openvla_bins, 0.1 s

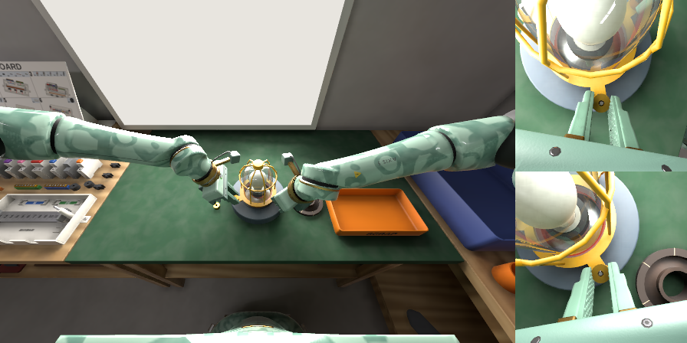R 71 87 532, -25 33 91, 79 -47 39, 19. L -72 81 536, 43 56 71, 12 74 -66, 19. Base. Head 0 49. Camera 526, 0 -66 -75

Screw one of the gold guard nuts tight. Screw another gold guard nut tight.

128 128 128 129 147 150 0 128 128 128 128 148 150 0 128 128 128 128 128
